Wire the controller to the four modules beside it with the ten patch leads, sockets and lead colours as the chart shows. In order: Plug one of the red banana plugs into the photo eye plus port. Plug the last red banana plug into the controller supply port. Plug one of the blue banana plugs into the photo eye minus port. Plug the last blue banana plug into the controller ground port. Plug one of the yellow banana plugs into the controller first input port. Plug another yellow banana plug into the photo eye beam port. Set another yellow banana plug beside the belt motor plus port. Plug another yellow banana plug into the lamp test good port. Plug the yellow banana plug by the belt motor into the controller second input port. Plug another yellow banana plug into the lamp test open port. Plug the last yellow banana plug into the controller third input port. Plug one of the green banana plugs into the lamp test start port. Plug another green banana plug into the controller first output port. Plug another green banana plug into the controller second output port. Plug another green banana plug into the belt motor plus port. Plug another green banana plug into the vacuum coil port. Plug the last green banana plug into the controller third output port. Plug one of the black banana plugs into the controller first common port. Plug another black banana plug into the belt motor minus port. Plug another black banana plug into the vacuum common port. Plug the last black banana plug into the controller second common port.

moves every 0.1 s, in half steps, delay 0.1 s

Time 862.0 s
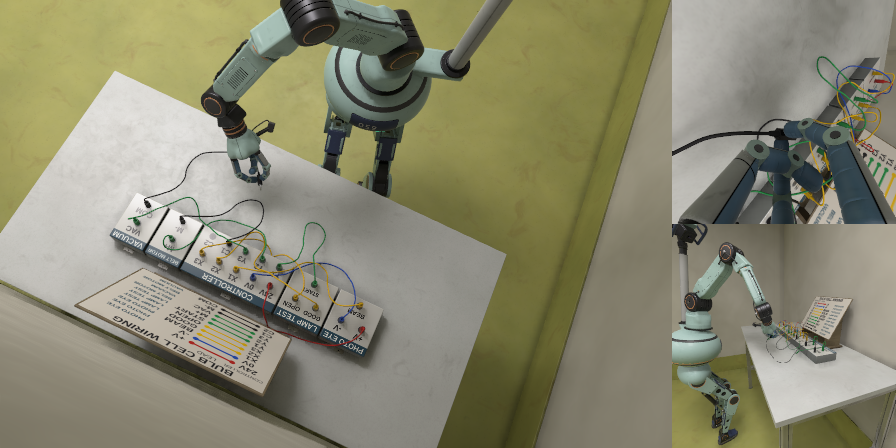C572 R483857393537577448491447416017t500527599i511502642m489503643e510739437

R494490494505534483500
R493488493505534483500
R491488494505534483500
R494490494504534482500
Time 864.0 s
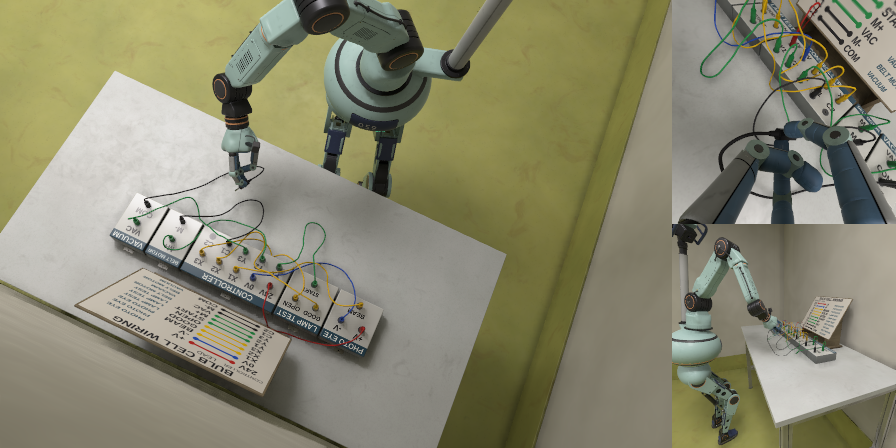C572 R474846385510565425401511496017t500527599i511502642m489503643e515734440

R490494493497530477500
R490494493497530477500
R490496493498530476500
R491498492497528475500
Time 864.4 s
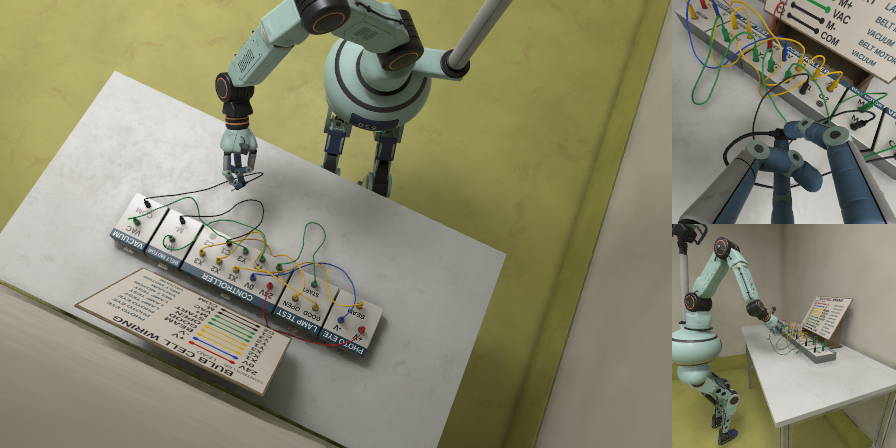C572 R472845383505563422405527515017t500527600i511502642m489503643e516734440

R490498490497528475500
R489498492497528475500
R489498492497528475500
R489500492497530475500
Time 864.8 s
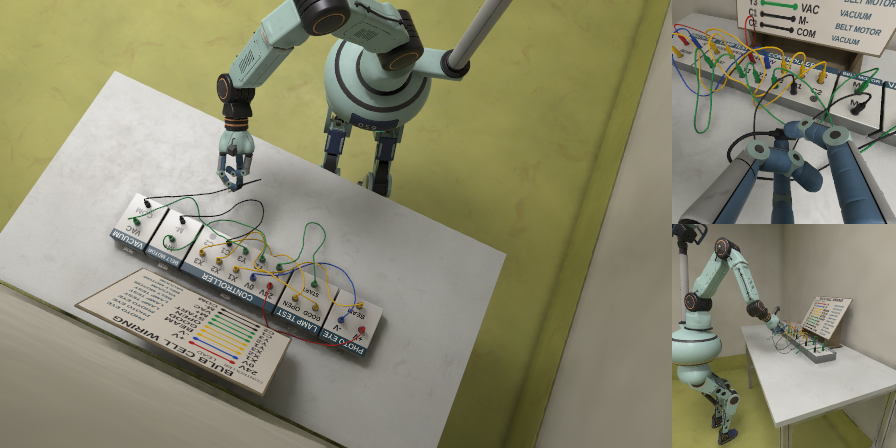C572 R469844381500560420420548536017t500527599i511502642m489503643e515734439

R489502492495528476500
R489502492494528475500
R486500492494528475500
R486502492495528473500
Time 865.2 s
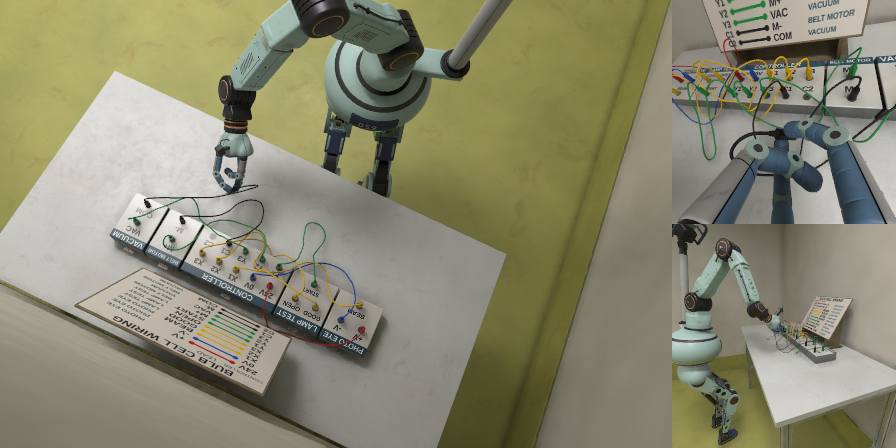C572 R466845379495558419437561548017t500527599i511502642m489503643e515735439

R489502492495528473500
R489502489494526475500
R487502490493526473500
R487502490493526473500
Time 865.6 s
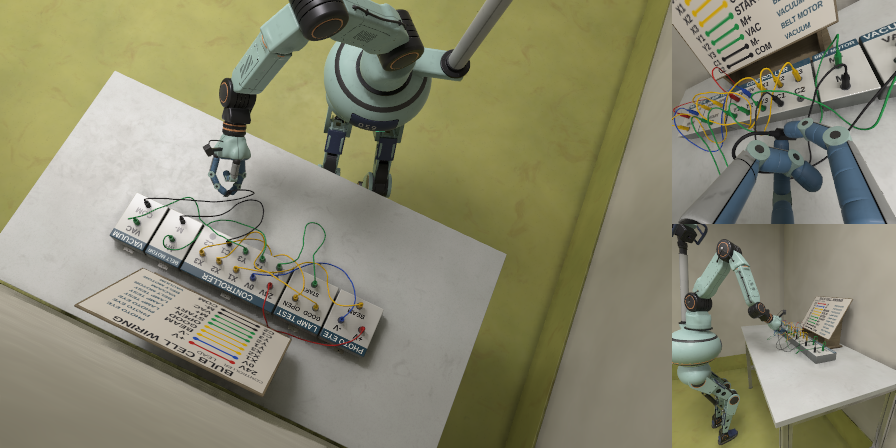C572 R463845377490556418462574555017t500527600i511502642m489503643e514736438

R487502487493526473500
R489504486493526473500
R490506487493526473500
R491508486491526472500
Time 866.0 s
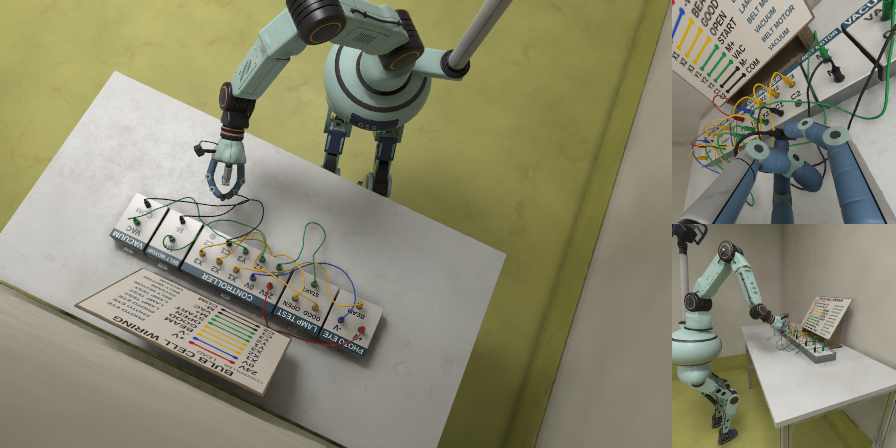C572 R460845375485554417490583555017t500527599i511502642m489503643e513737436

R494510483491522475500
R495516473494510486500
R494520466499500496500
R494516477
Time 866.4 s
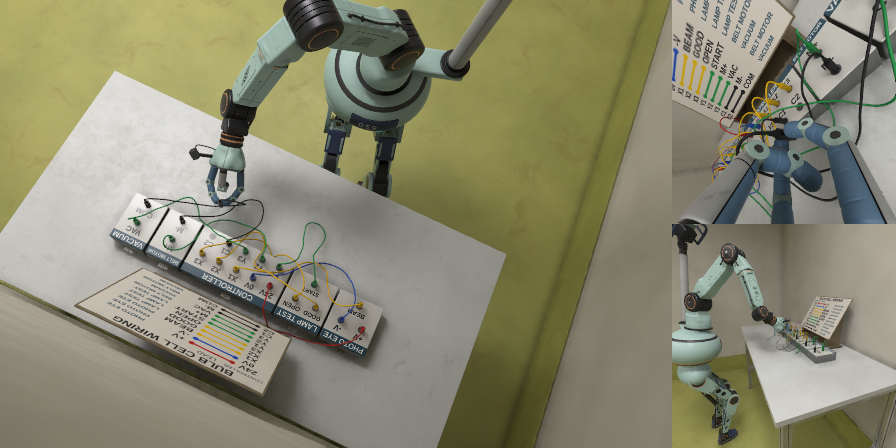C572 R459848370483552416512586550017t500527600i511502642m489503643e512740433

hold
R500500500
hold
R501500496
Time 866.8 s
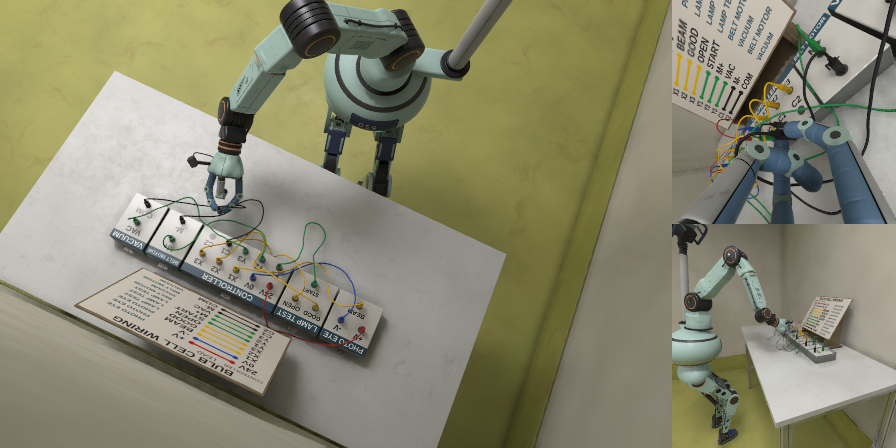C572 R458850367483552416512585551017t500527599i511502642m489503643e511742432

R504506482
R505512466
R504520462503500500500
R500524469
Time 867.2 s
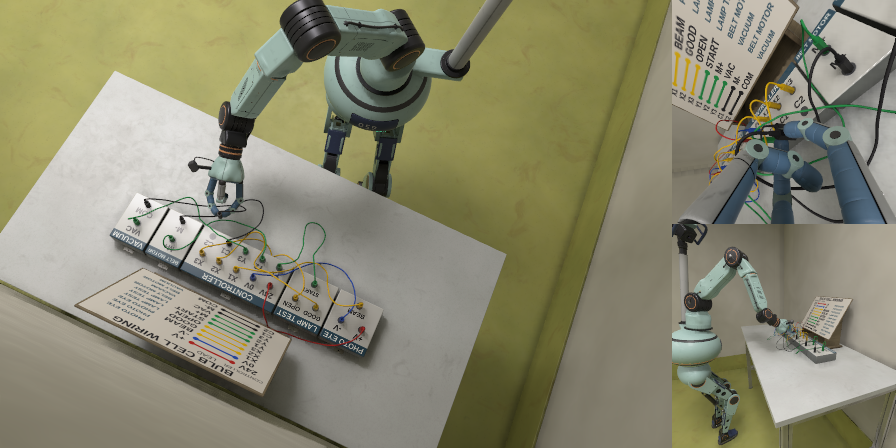C572 R459851363483552416512585551017t500527599i511502642m489503643e511744429

R497526483
R494522492501500499500
R487516490
R480510483
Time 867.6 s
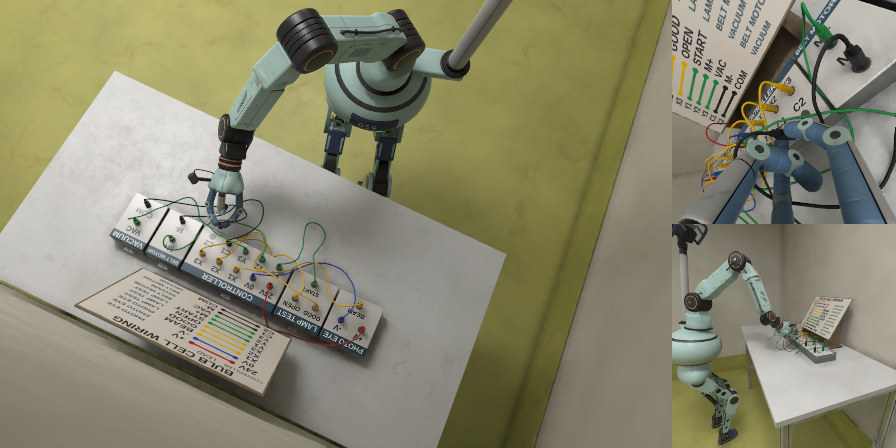C572 R458856359484553417512584552017t500527600i511502642m489503643e509748426

R477504478
R476500476
R473500476
R474500478
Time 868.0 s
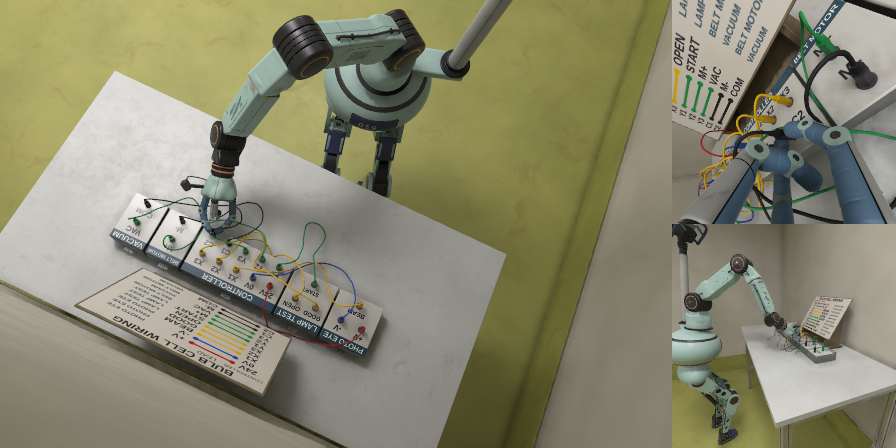C572 R454858354484554417513584552017t500527599i511502642m489503642e507752424

R496498496
R517494514
R514494514
hold
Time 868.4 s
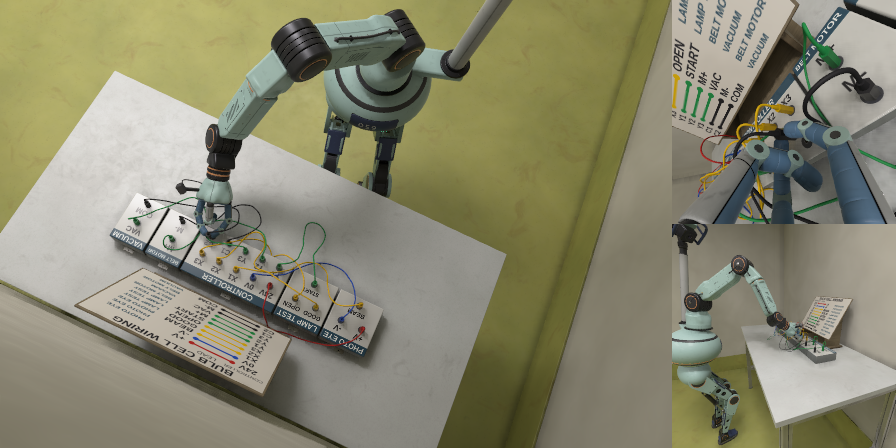C572 R452857353484554417513584552017t500527600i511502642m489503642e507752424

R500502500
hold
hold
R500500503
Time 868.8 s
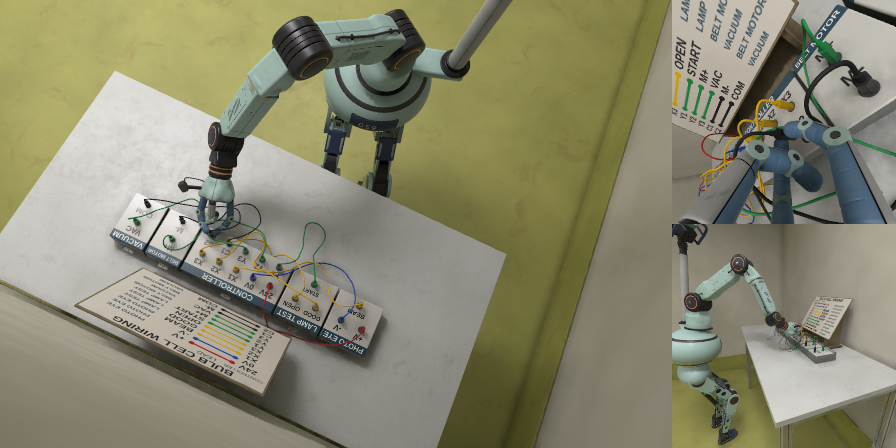C572 R453857354484554417513584552017t500527599i511502642m489503642e508751424

R500502503
R500504503
R500506500
R500508500
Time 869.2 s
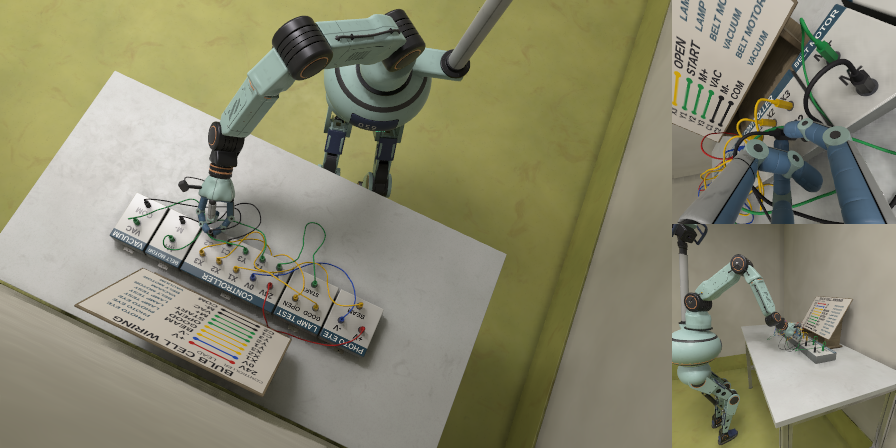C572 R453857354484554417513584552017t500527599i511502642m489503642e507752424

R500510500
R500512500
R500512500
hold
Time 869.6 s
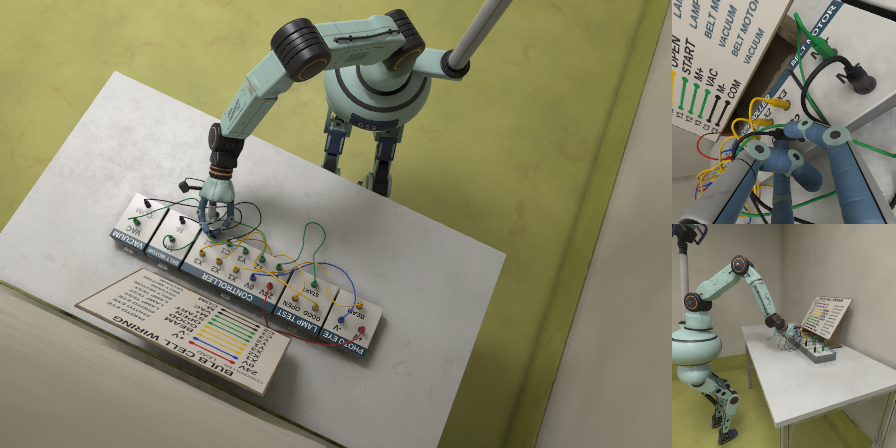C572 R453860354484554417513584552017t500527600i511502642m489502642e506754424

hold
hold
R501502499501498501500
R501504499
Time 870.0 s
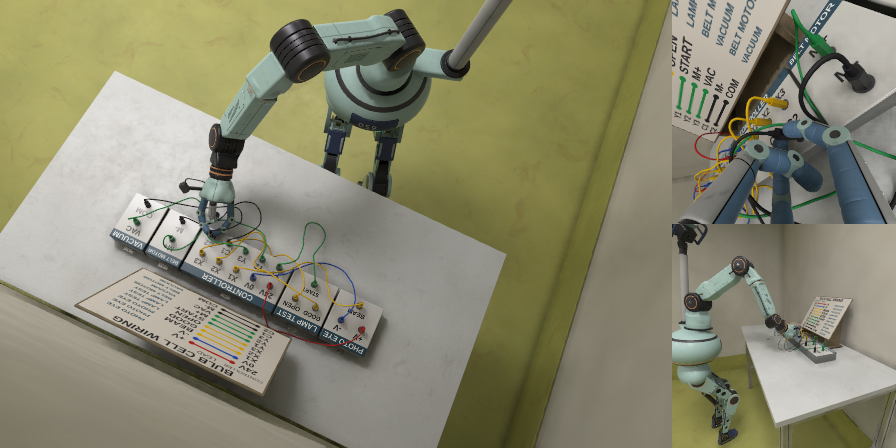C572 R453860354484554417513584552017t500527599i511501642m489501642e506754424

R500510500501500501500
R500514500
hold
hold
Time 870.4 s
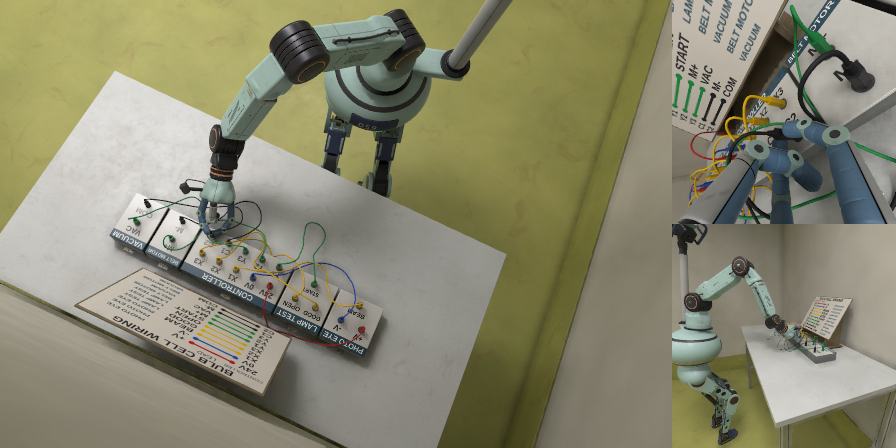C572 R453862354484554417511584553017t500527600i511501641m489501642e506754423

R500504500
hold
Ri505504500m496503499
Ri506504499m494504499
hold
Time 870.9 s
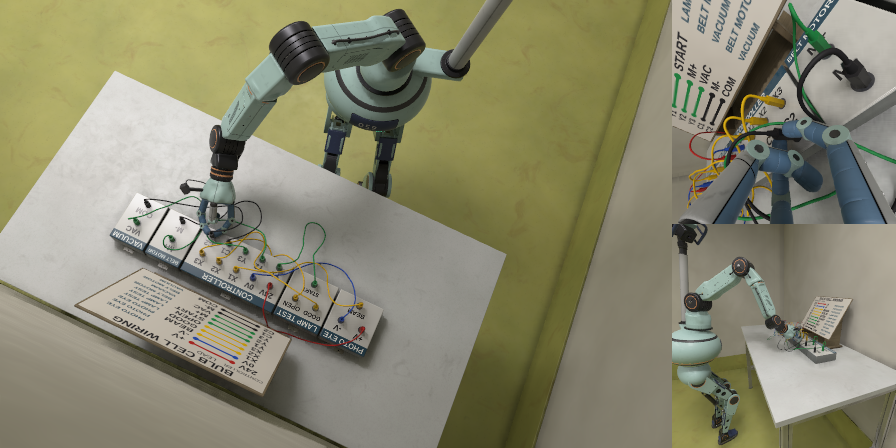C572 R453862354484554417511584553017t500527599i511501641m489501641e506755423

Rt500501501i508505501m493505500
Rt500501502i505506505m496505504
Rt500501502i500504503m501503503
Ri497502502m504501502
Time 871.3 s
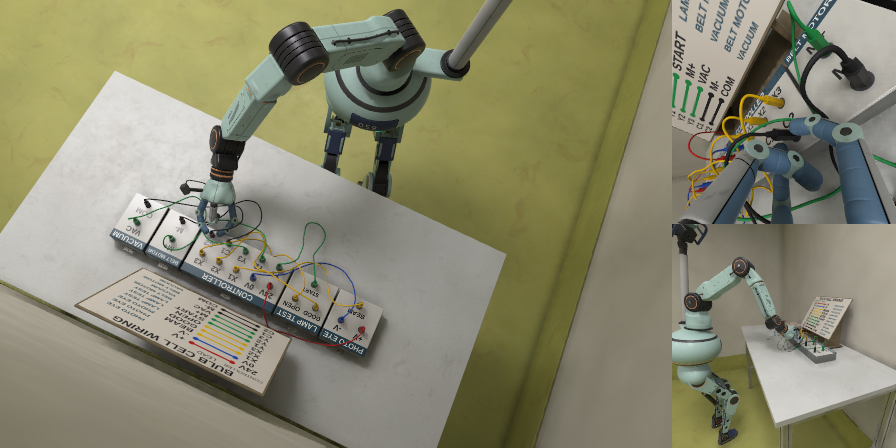C572 R453862354484554418511584553029t500528601i519506642m481506641e506755423

Rt500499498i498501502m503501502
Rm501501503
Ri500501503m499501503
hold
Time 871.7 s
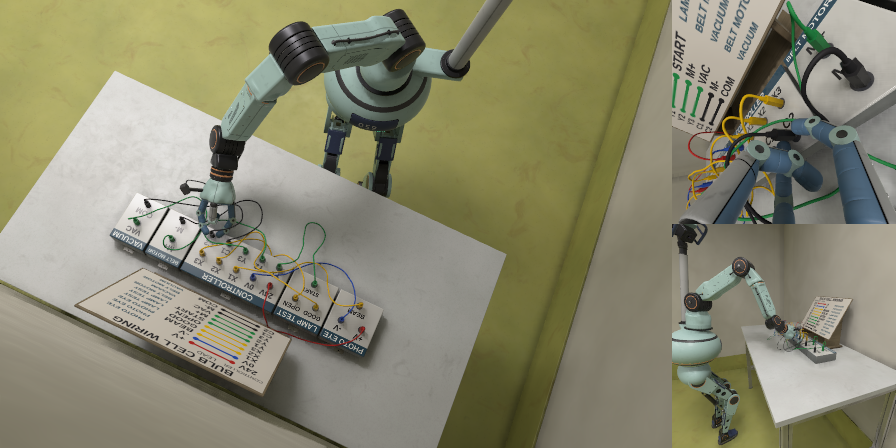C572 R453862354484554418511584553028t500527599i517509646m483509647e506755423

Ri500501501
hold
R500496500499500501500t500501501
R500474497492500503500t500501502
R500454497486500503500t500501502
R501464499489500500500t500500502
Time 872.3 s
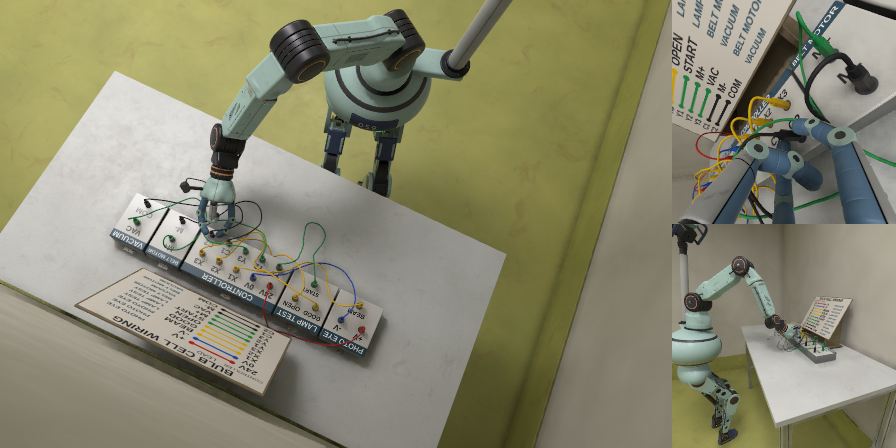C572 R453858354483551415510586550028t500528601i516510647m483509647e506754424

Rt500500501
hold
hold
Ri494496500m507497500
Ri493496499m508496499
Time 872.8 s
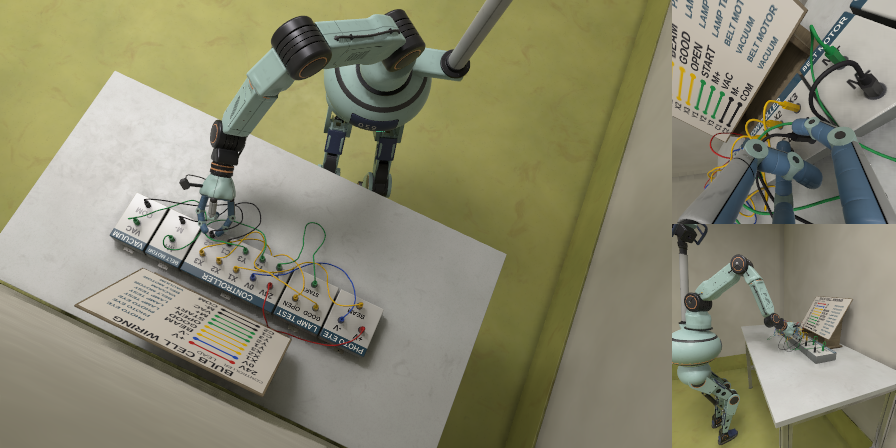C572 R453855354483548414510588547029t500528602i516510647m483509647e507752425

Ri492495499m509495498
Ri491495497m509495497
Ri492495497m508496497
Ri490494496m510495496
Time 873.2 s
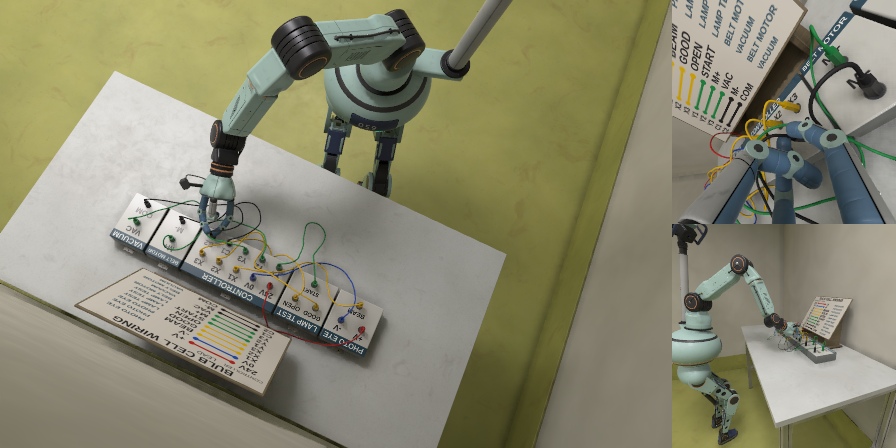C572 R453855354483548414510588547017t500528602i510505646m491505646e507752425

Rm512495495
Rt500500498m513495493
Rt500499497i490496495m515496492
Rm515497492
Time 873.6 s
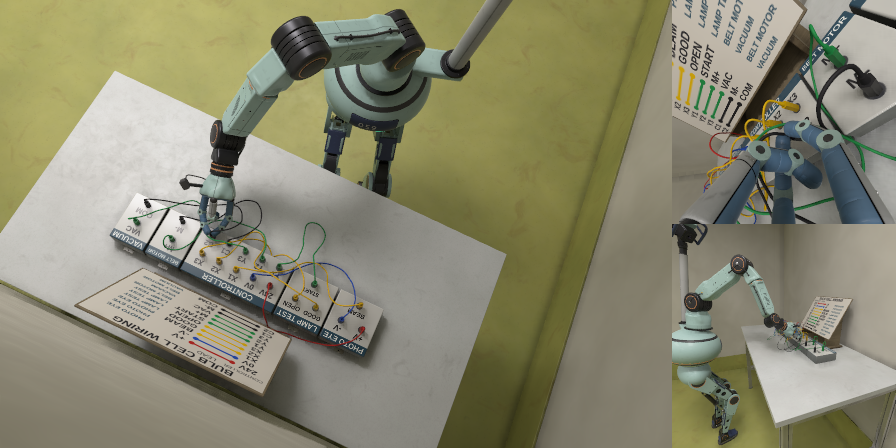C572 R453855354483548414510588547015t500528602i509503647m492503647e507752425

Rm516497491
hold
R500500500
R499508501
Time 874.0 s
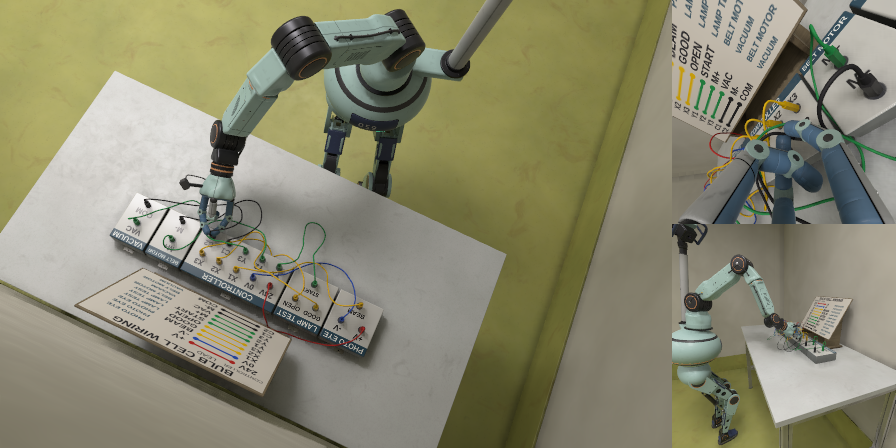C572 R453855354483548414510588547014t500527599i510503647m493503646e507752425

R499518501
R499522501
R499524501t500501502m503503499
R499524501t500500499m505508499
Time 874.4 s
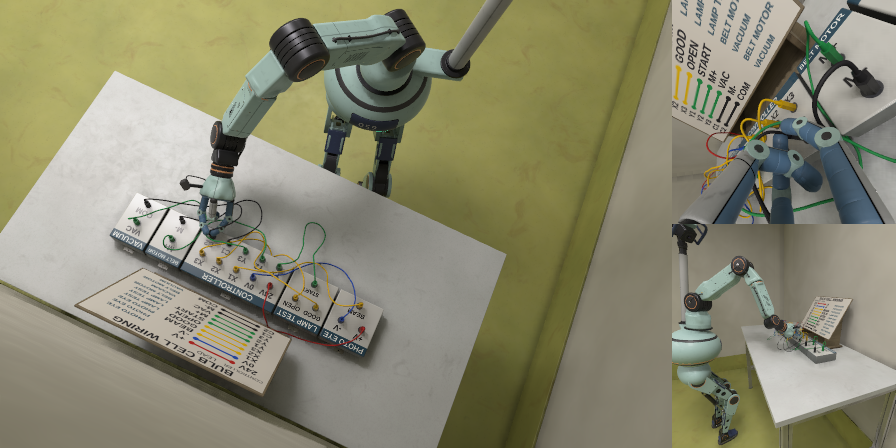C572 R453857354483547413510588546014t500527600i511497646m494498644e506754424

R499524501
R500520503m507509500
R500516503m508508500
Rt500500501m509508500
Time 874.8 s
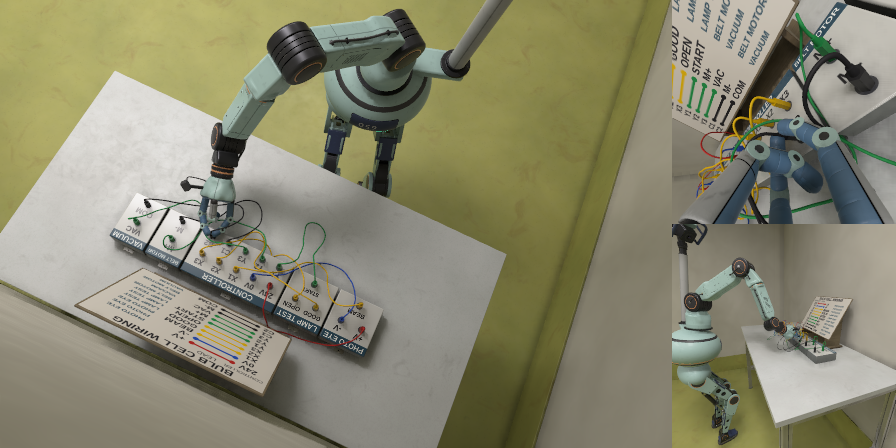C572 R453860354483547413510588546015t500527599i509495645m491496644e504756424

R500512503
hold
hold
R499492499
R497476497
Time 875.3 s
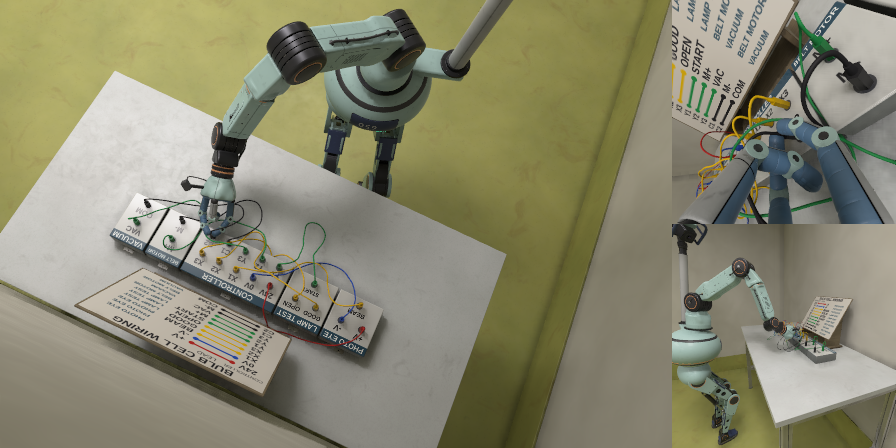C572 R453860355483547413510588546016t500527600i509494644m491495644e504756424

R497478497501500501500
Rt500500499m507500497
R500496500m511496494
hold
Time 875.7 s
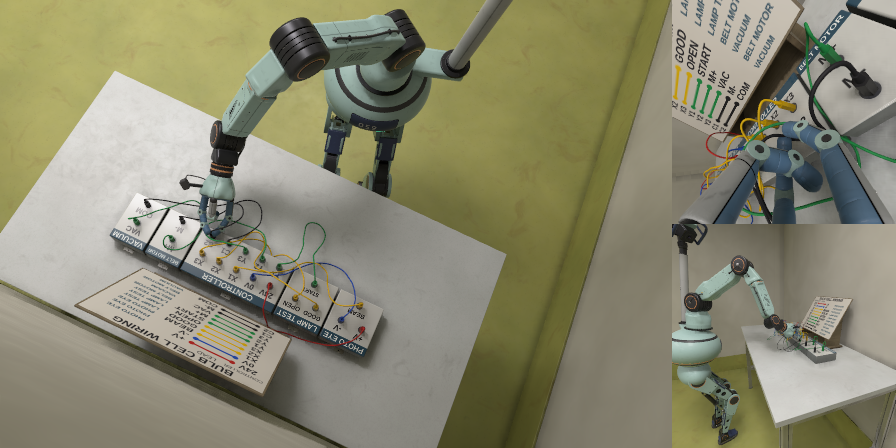C572 R453857354483548414510588547015t500527599i508501646m491506648e506753425

hold
Rt500500501i492499496
Rt500501502
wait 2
Rt500500501i506504500m494504500
R500498500t500499499
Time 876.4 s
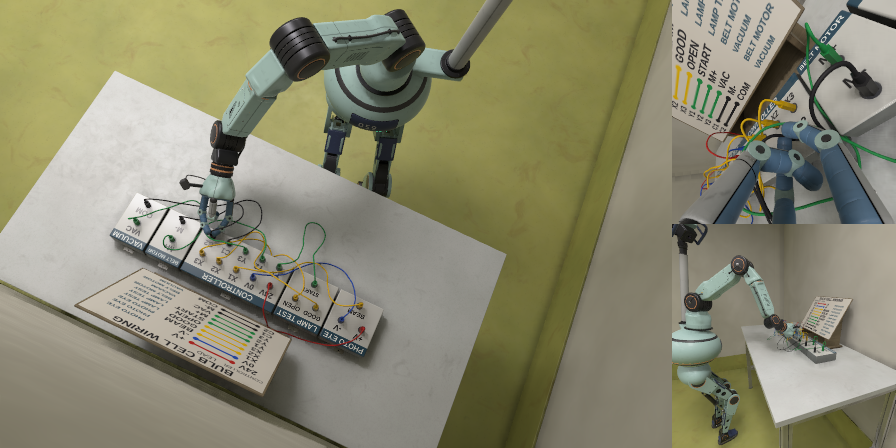C572 R453857354483548414510588547016t500528601i508502646m490507647e506753425

Rt500499498i506504500m494503500
Ri506504500m493504500
Ri507505500
Ri507505501m496501500
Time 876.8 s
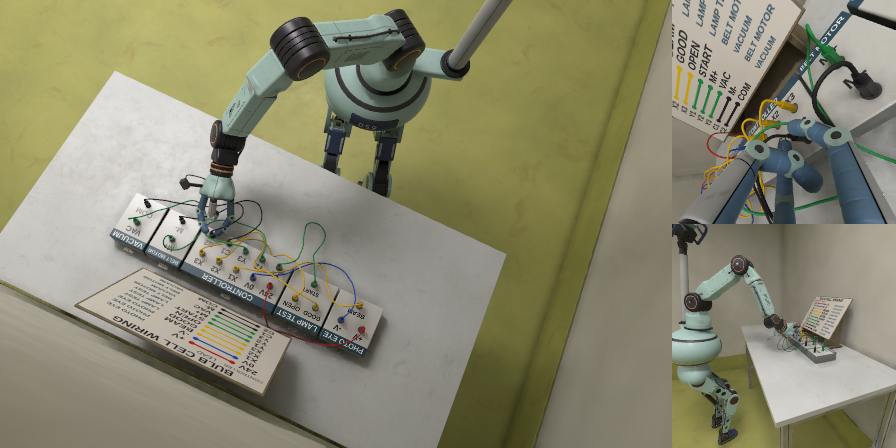C572 R453856354483548414510588547026t500527599i514506645m483511647e506753425

Rt500500501
Rt500501502i502502501
Rm500500499
Rt500501502i500501500
Rt500500502
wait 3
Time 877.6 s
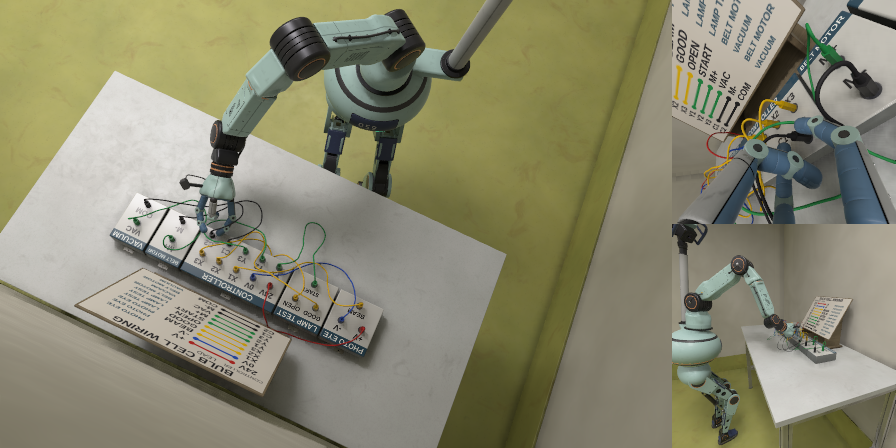C572 R453856354483548414510588547032t500528602i519511646m481511646e506753425

hold
hold
hold
R505486527
R511470555
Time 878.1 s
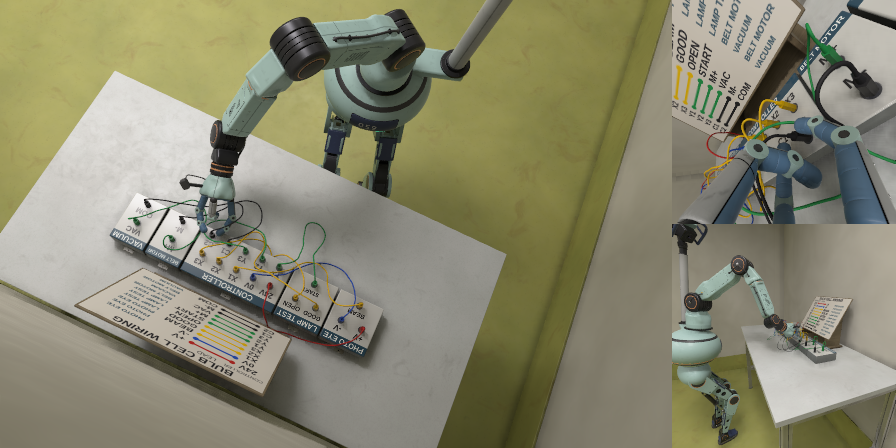C572 R453856355483548414510588547032t500528603i519511646m481511646e506753425

R515456573
R518448576
R519436572
R521424562
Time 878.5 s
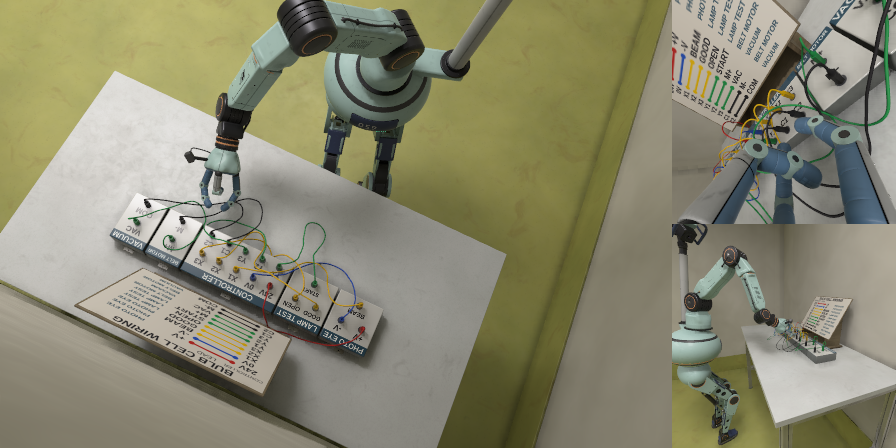C572 R456846371482548414510588547032t500528603i519511646m481511646e509743433

R522418555
R520420551
R518428545
R513442535
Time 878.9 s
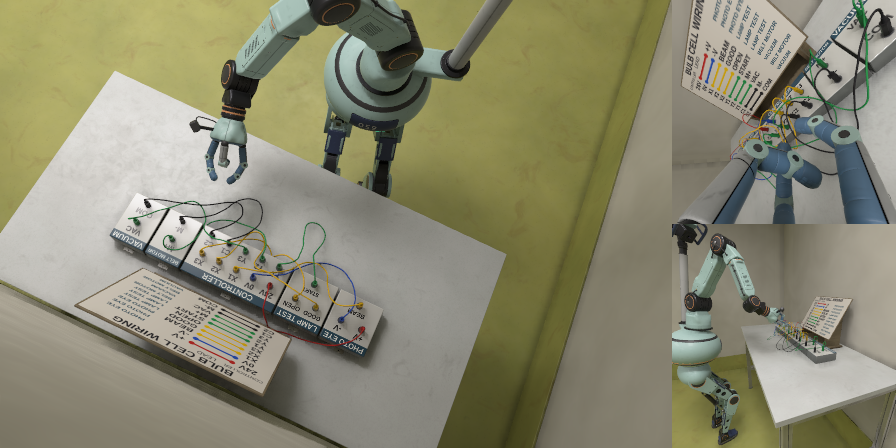C572 R461829383482548414509588547032t500528603i519511646m481511646e520729443

R507466518
hold
hold
hold
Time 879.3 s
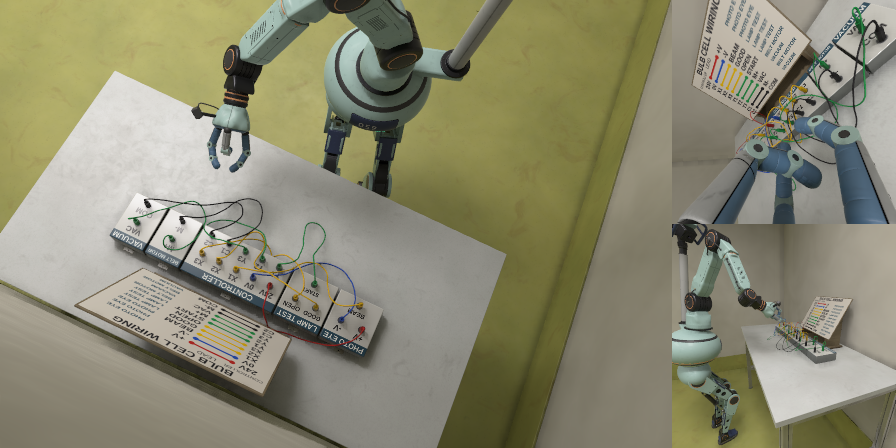C572 R462823386483548414509588547032t500528603i519511646m481511646e526724447

hold
hold
hold
hold
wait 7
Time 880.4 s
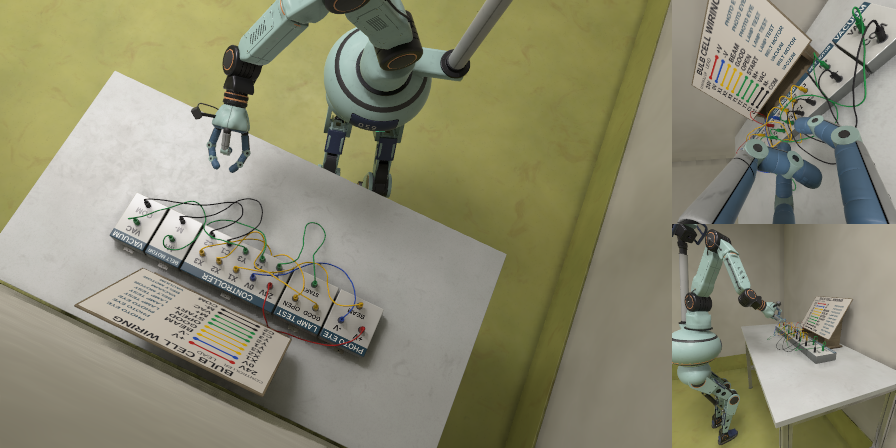C572 R462823386483548414510588547032t500528603i519511646m481511646e526724447

hold
hold
hold
hold
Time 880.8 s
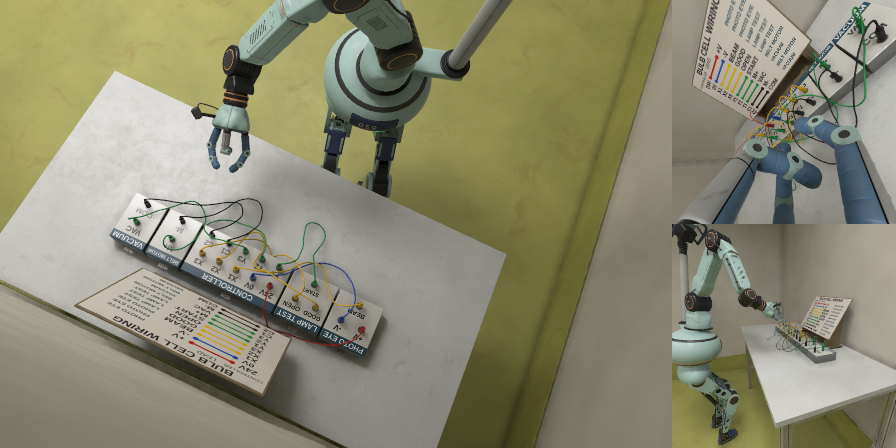C572 R462823386483548414510588547032t500528603i519511646m481511646e526724447

done
